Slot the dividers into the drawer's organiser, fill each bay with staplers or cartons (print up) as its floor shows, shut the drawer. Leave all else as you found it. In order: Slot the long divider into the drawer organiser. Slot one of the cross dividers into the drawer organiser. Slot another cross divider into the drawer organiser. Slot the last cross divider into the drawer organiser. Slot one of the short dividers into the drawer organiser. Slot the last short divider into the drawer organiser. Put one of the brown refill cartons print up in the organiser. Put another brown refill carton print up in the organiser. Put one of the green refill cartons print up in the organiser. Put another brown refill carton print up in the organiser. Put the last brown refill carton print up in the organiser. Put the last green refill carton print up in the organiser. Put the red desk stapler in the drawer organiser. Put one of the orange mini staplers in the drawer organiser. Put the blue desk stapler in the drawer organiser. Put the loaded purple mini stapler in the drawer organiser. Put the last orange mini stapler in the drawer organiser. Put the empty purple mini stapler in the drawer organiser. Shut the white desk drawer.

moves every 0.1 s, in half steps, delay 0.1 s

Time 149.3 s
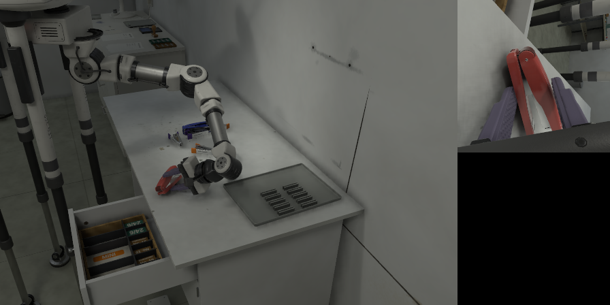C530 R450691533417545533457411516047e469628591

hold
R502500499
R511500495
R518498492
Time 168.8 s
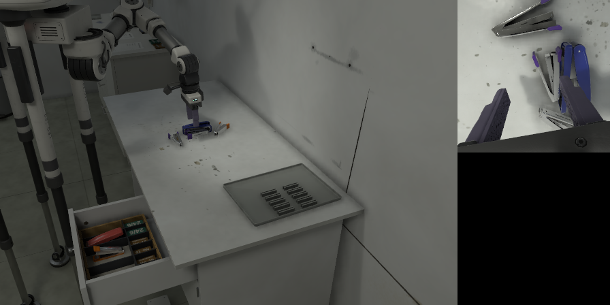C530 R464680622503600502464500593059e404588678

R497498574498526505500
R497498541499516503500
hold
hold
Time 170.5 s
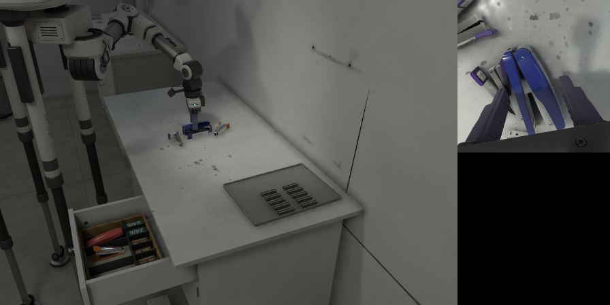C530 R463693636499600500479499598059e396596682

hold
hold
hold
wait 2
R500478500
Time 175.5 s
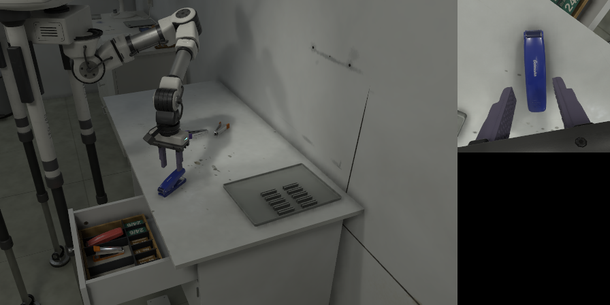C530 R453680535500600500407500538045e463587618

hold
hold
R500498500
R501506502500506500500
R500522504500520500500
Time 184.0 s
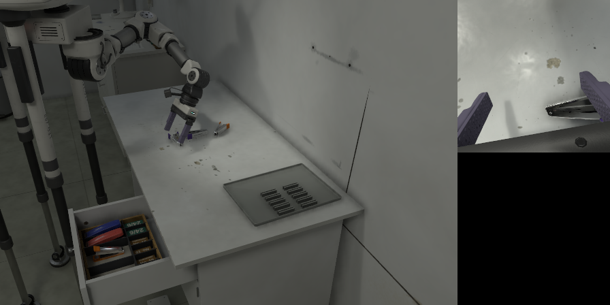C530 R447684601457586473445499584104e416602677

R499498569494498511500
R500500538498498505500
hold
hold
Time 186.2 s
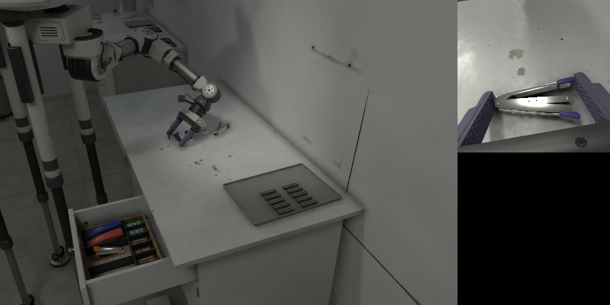C530 R445696612438567459444498583092e412618679

R502448462503510492500
R504454428504522485500e549462477
R505474401507534477500
R505492387507542472500
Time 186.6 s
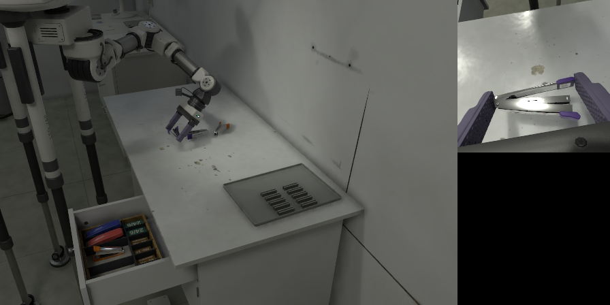C530 R445686601439573468454500589092e417612678

R505502383508544470500
R503504382508542470500
R497504380507540472500
R495506379505540473500
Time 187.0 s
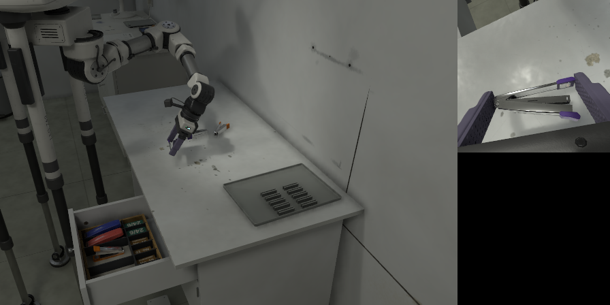C530 R446686576450586492485500599092e439608663

R490506379501538473500
R486504379494538472500
R480502379490538474500
R477502378490536474500
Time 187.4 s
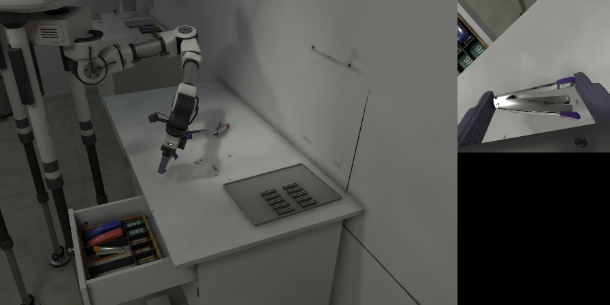C530 R444687550468595504514501599092e459606637

R474502377491536476500
R471502379491538476500
R469502380490538474500
R469502380489538472500
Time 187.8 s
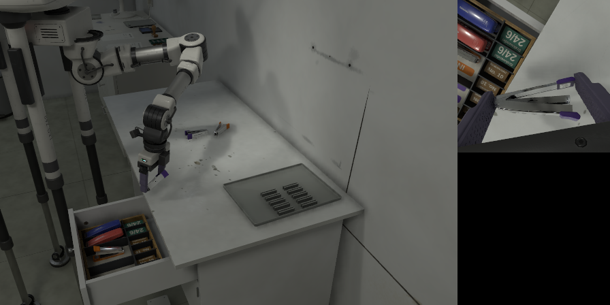C530 R438688523488599504541501591092e469605608

R465502377485540476500
R463502376479542479500
R461502377476544480500
R460502375473544479500
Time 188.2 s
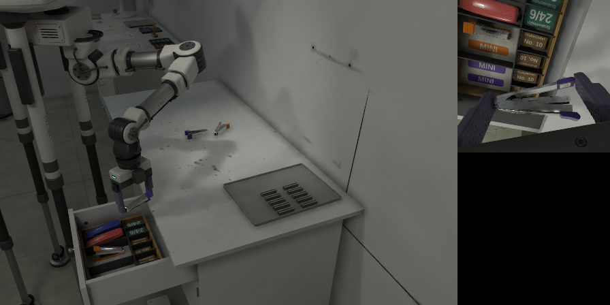C530 R430688497505600493567502574092e468605580

R459512378472548478500
R460528384471550476500
R467560405478538481500
R475590432487522491500
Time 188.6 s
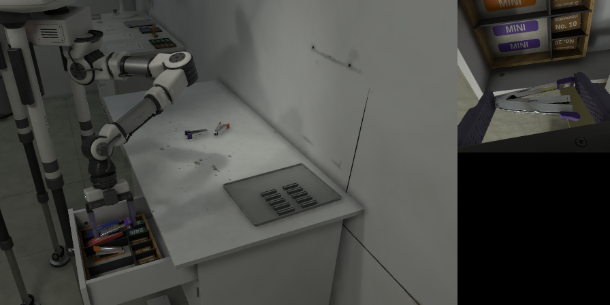C530 R421692471515594470589501546092e463607560

R489602466494510496500
R499598489
R504580500
R503556503
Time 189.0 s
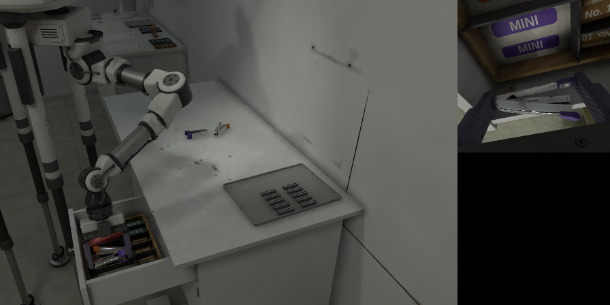C530 R418713464515593465592500540092e458620550

R503530503
hold
hold
hold
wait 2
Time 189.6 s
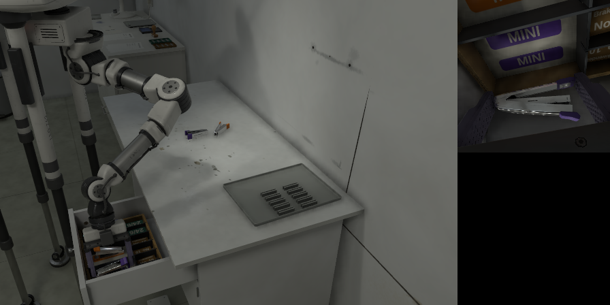C530 R418718464515593465592500540092e458625550

hold
R501498502
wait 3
R500518500498500496500
R498536501496498495500
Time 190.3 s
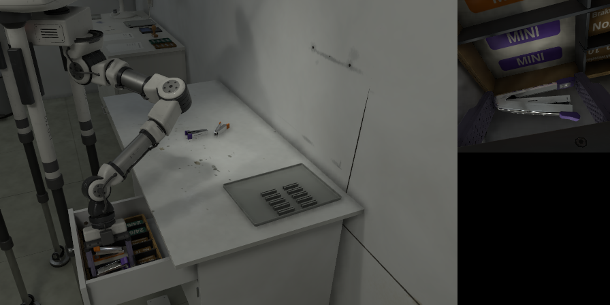C530 R419718464515593465592500540092e458625550

R498542501
R500540500
R500540500
R498538501500500500510
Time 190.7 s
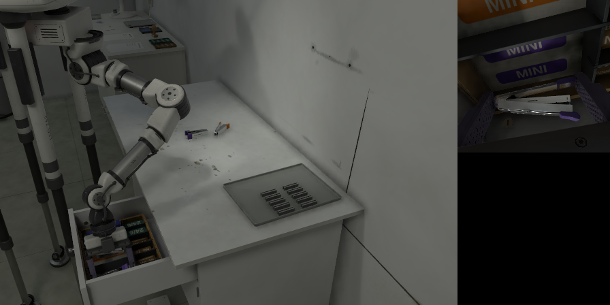C530 R419726464517592464591499541092e456630549

R500522500500500500504
hold
hold
R500500500
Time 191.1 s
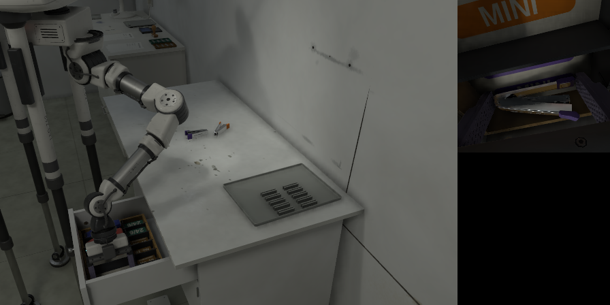C530 R419732464517592464591499541101e455633548

hold
hold
hold
hold
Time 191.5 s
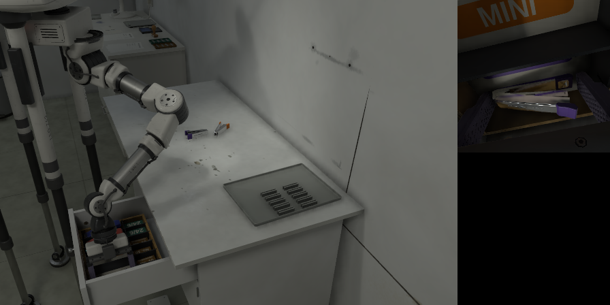C530 R418732464517592464591499541096e455633548

R500478500
R500454500
R500426500
R500406500
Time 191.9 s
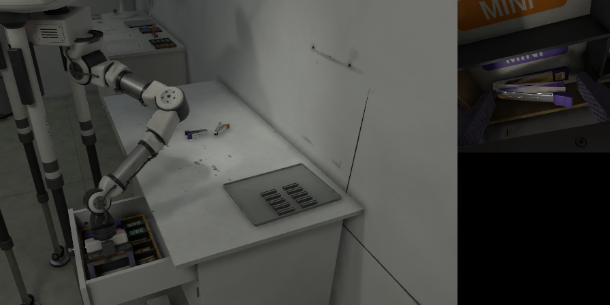C530 R419727464517592464591499541096e456630549

R500388500
R502380504
R510384517500498500500
R521396536500490500500
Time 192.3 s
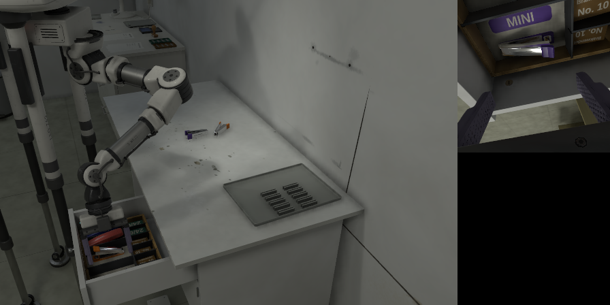C530 R419704465517591463591499541096e459615552

R533424557501462502500
R544452577502432504503e516476545
R555476596502418504500
R562490610502416504500
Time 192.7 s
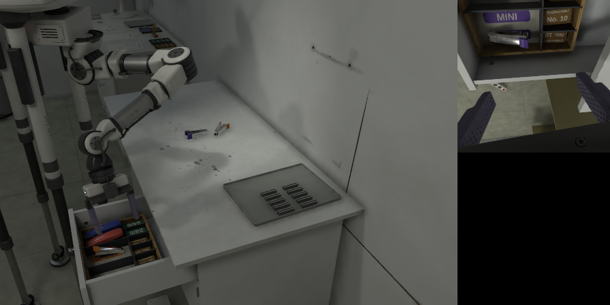C530 R425686477525592470577500564096e463604562

R563498616502418504500
R560500620502418504500
R559502623503418501500
R555502624503418501503
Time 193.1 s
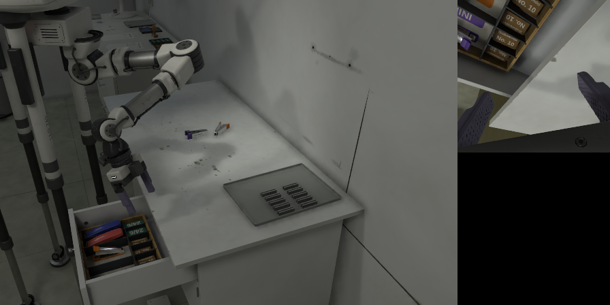C530 R438685501535593489527501596099e467602577

R553502623502420504500
R550500622499420503500e505506606
R546500624499420503500
R544500623498422501500
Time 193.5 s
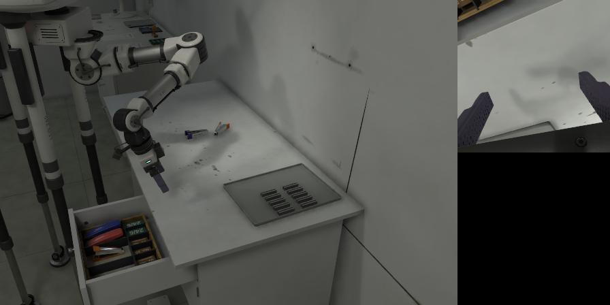C530 R449685528533594511467501595102e469602598

R541500622498424501500
R539500623498424501500
R539500623499426503500
R540500620499430503503e450502620
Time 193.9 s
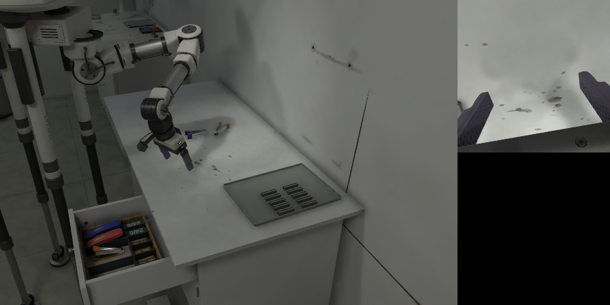C530 R458685555521594525421501561102e464601623

R539500618498434501500
R540500616498436501500
R540498611498432501500
R539498608499426498500
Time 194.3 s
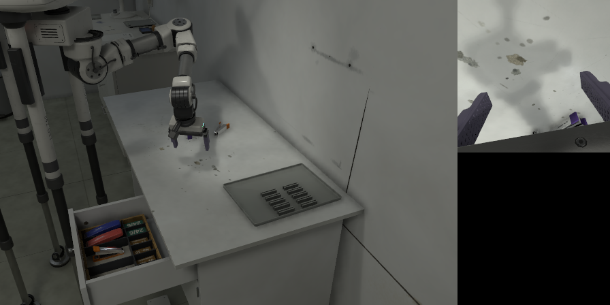C530 R467685580505595530401501514105e452601648

R538498606498422496500
R540500605498420496500
R542500606499418498500
R543500608499418498500
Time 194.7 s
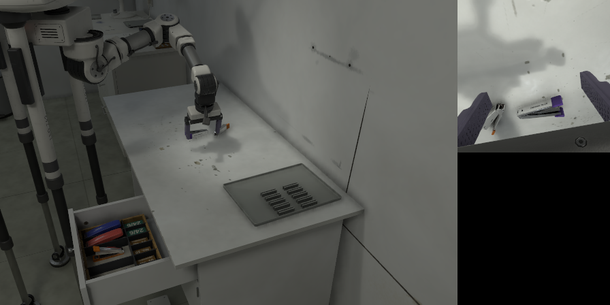C530 R475684604489596527410502457105e438601662

R544500610498420496500
R545500607498424496500e458518533
R539500590499436498500
R529500568499452498500
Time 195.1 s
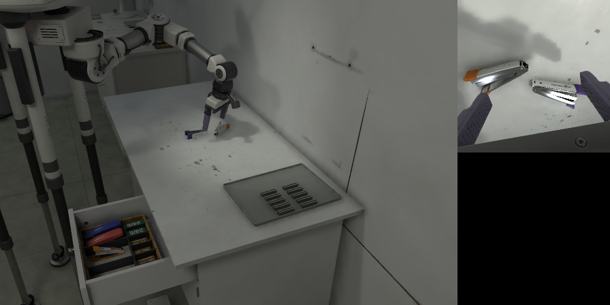C530 R485684627478596515450502413105e428603670

R517500536499474498500
R506498513
R500498500502500499500
hold
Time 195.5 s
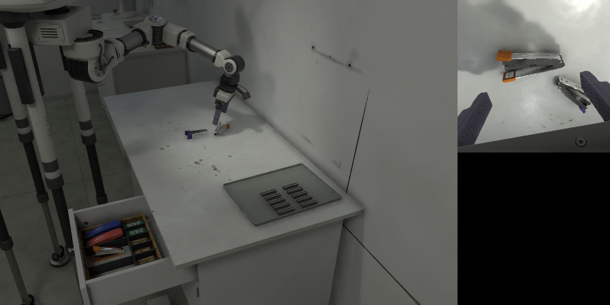C530 R489684636475597508472501404105e426605672

hold
R498512501506500522500
R495522503512498541500
R494524501515498551500
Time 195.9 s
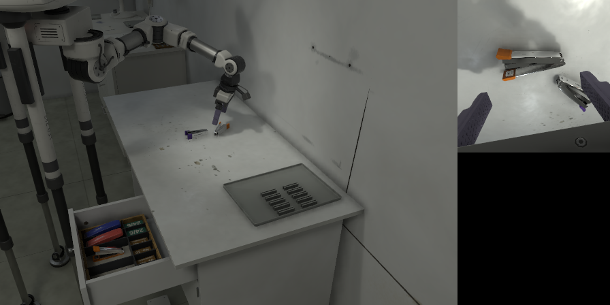C530 R488685637470595510472501404105e429605670

R492522502516498548500e583514431
R494524501512500541500e569514435
R498526501511500533500
R498532501507500519500
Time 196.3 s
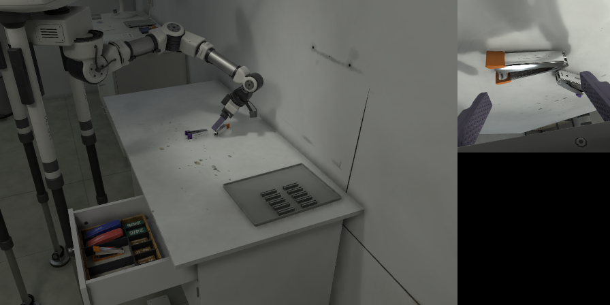C530 R487690637440578518473501404105e445609657

R499532503503500505480
R499520503
R500508500
hold
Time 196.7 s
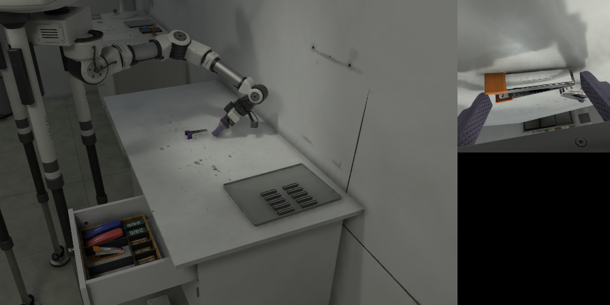C530 R487696637433572520473501404099e449615653

hold
hold
hold
R500502500500500500504
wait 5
R499478498
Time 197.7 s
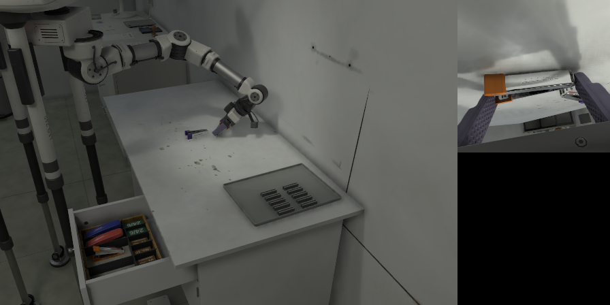C530 R487696637433572520473501404092e450615653

R496456491499500498500e496454502
R481446465497506493500e489430505
R464452431494510487500
R452472405491516480500
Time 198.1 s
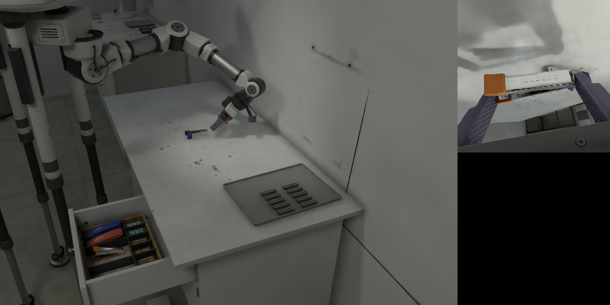C530 R484687632437575521470501405092e448606653

R446490393487518477500
R444500389487520477500
R445504386487518477500e498498501
R448506383486518475500e506506495
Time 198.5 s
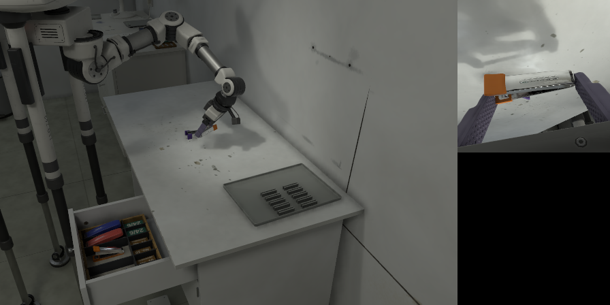C530 R472685609453585523457500410092e444598656

R450506382486518475500e518504481
R452504381485518478500e526500470
R453502379484518481500e534506460
R456502377484518481500e542510448
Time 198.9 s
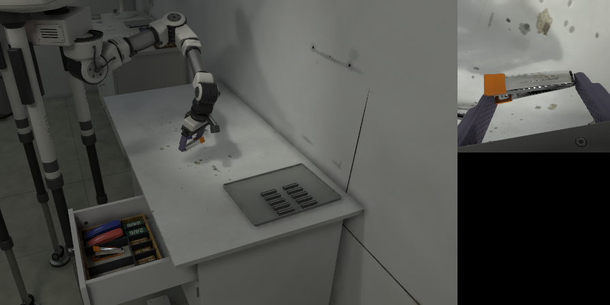C530 R462686584472594519445500417092e448598652

R460504375483518482500
R460504375481518482500
R460502375481520482500
R458502376482520480500
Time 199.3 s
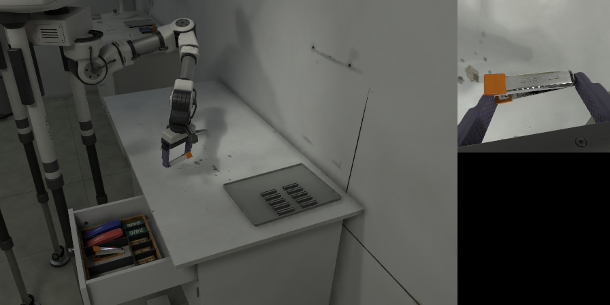C530 R453687557487599510434499425092e458600639

R455502378482518480500
R447502381481518482500
R441500382480518485500
R436500384478520486500
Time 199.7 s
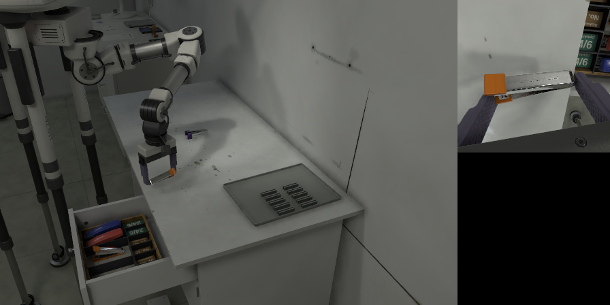C530 R442688531502600498424500435092e466602617

R431500389476520487500
R426500391476520487500
R423502395475520485500
R422512397475520485500
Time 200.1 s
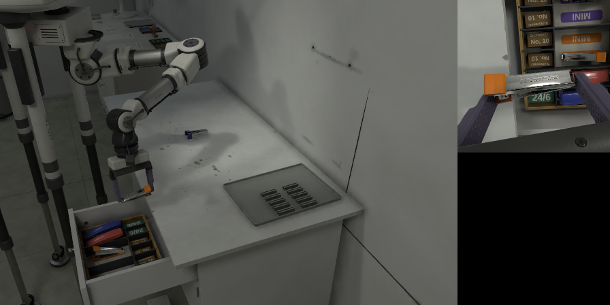C530 R427688506510597480415499448092e470606593

R424526403475520485500
R437558421480516490500
R453588442488510492500
R476602467494504496500
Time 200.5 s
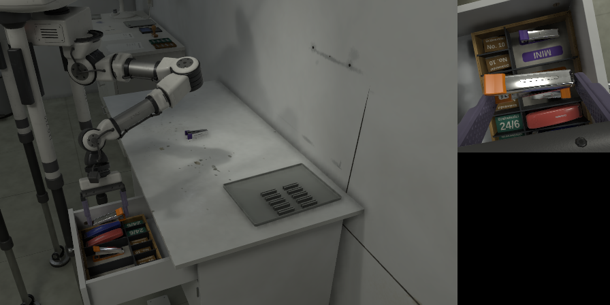C530 R412697487515592464409499459092e466614569

R492600488
R501582502
R503558503
R503530501
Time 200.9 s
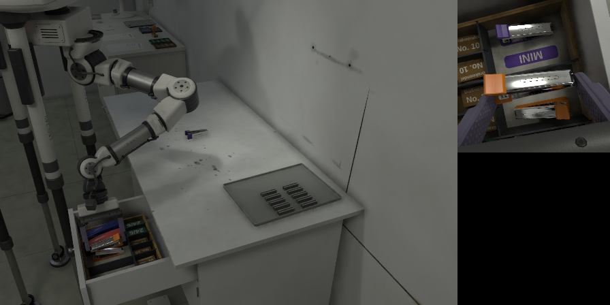C530 R409716484516591462408499460092e463629562

R501510502
hold
hold
R503518501502500499500
R501536502e490514493
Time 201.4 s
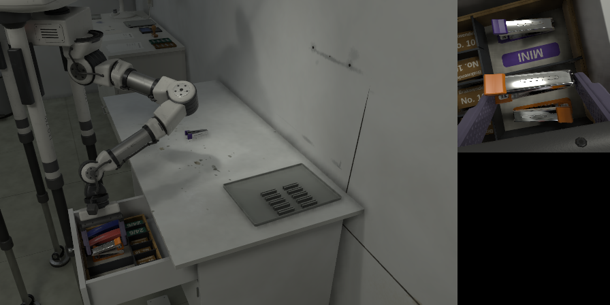C530 R409718484516591462408500460092e463632562

R501542502502500499500
R501540502
R499540503
R500534500500500500510
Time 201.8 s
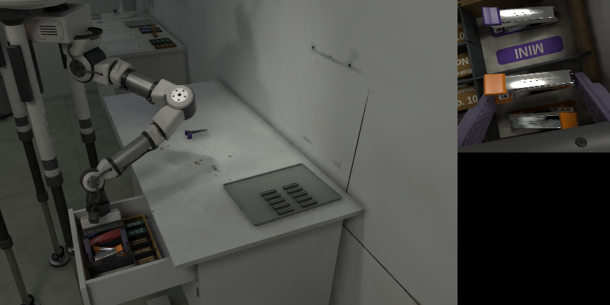C530 R410726485517592463408501460092e461636561

R500522500500500500504
hold
hold
hold
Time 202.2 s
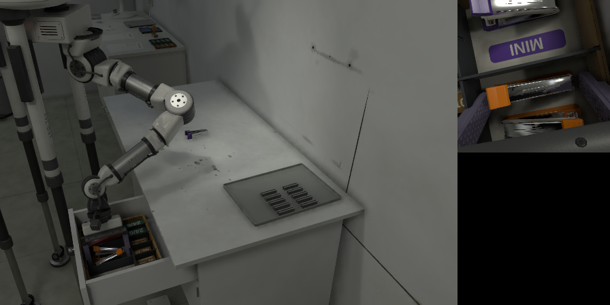C530 R410731485517592463408501460101e460639561

hold
hold
hold
R500480500
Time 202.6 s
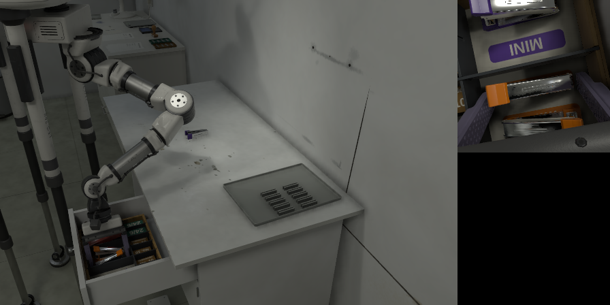C530 R410731485517592463408501460096e460639561

R500454500e509470500
R502430499e513452500
R501410497e515442504
R502394499e514434507
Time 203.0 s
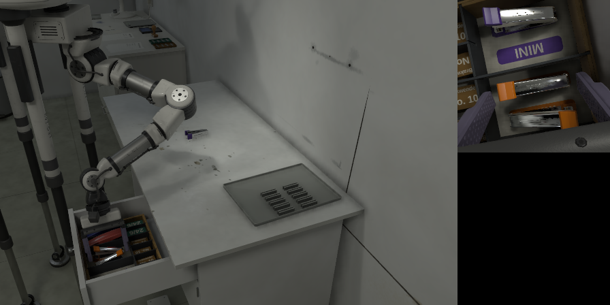C530 R410722485517591463408501460096e462633561

R503384501e515430513
R519384509e519422531
R539392517500498500500
R567418531498498501500
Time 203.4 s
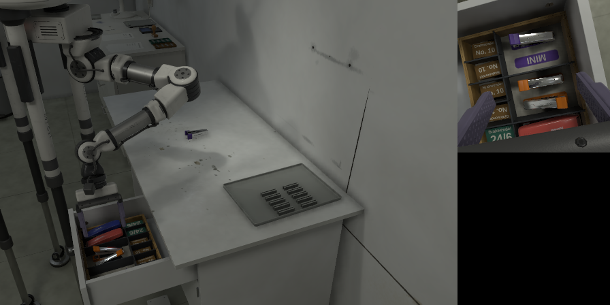C530 R411698485517591463408501460096e465618565

R592446541496498500503
R607474550495496498500
R609492555495496498505
R603500565e499474622
